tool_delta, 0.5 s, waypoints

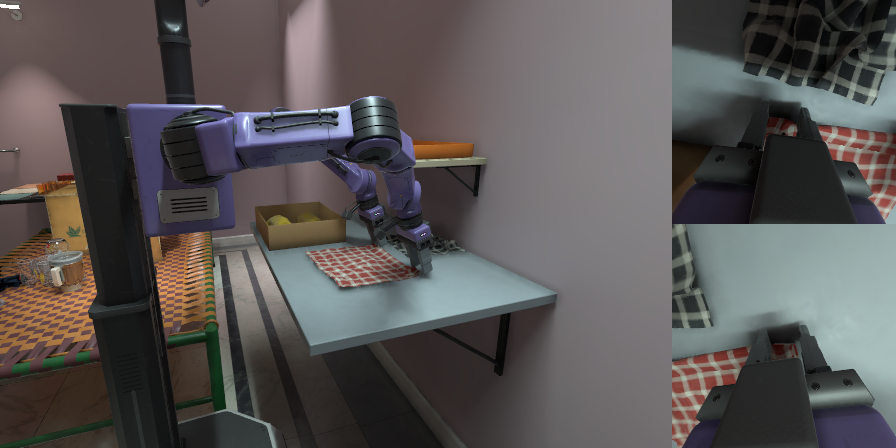R 229 363 918, 29 95 11, 37 0 -93, 42. L 139 364 1143, 29 95 11, 37 0 -93, 42. Base. Camera 1191, 0 26 97, 100 1 0

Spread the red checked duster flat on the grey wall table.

R528500460500514500500 L527500460500514500500 B500500500
